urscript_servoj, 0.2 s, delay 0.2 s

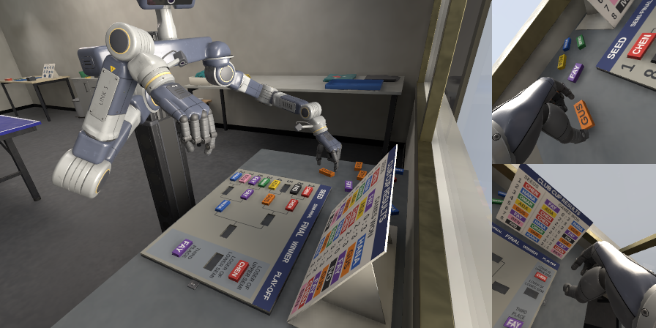R joints 71 71 -35 114 70 -114 21, 400 -350 335, 0 0 -100, 100 -1 0, 17, tips 15 24 124, 15 69 125, 7 43 74, -10 40 66, -22 39 60. L joints 66 61 -96 87 62 -47 -1, 535 260 27, 0 0 -100, -91 42 0, 45, tips 15 -6 125, 15 -88 126, 6 -43 74, -10 -40 66, -21 -39 59. Torso joints 556. Base. Camera 756 -749 546, -47 77 -44, 87 49 -7
servoj([1.2317, 1.2459, -0.6117, 1.9955, 1.2287, -1.9858, 0.3612]) # right
rq_move(209) # right
set_thumb([0.015, 0.024, 0.124]) # right
set_index([0.015, 0.069, 0.125]) # right
set_middle([0.007, 0.043, 0.074]) # right
set_ring([-0.010, 0.040, 0.066]) # right
set_little([-0.022, 0.039, 0.060]) # right
servoj([1.1464, 1.0680, -1.6685, 1.5124, 1.0798, -0.8135, -0.0150]) # left
rq_move(136) # left
set_thumb([0.015, -0.006, 0.125]) # left
set_index([0.015, -0.088, 0.126]) # left
set_middle([0.006, -0.043, 0.074]) # left
set_ring([-0.010, -0.040, 0.066]) # left
set_little([-0.021, -0.039, 0.059]) # left
set_torso([0.556])
set_base([0.000, 0.000, 0.0000])

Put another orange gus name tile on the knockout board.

set_thumb([0.015, 0.025, 0.124]) # right
set_index([0.016, 0.068, 0.125]) # right
set_middle([0.007, 0.044, 0.074]) # right
set_little([-0.021, 0.040, 0.059]) # right
servoj([1.1426, 1.0293, -1.6873, 1.4708, 1.0621, -0.7767, -0.0429]) # left
rq_move(146) # left
set_thumb([0.015, -0.008, 0.125]) # left
set_index([0.015, -0.085, 0.126]) # left
set_ring([-0.010, -0.040, 0.065]) # left
set_base([0.000, 0.000, 0.0001])
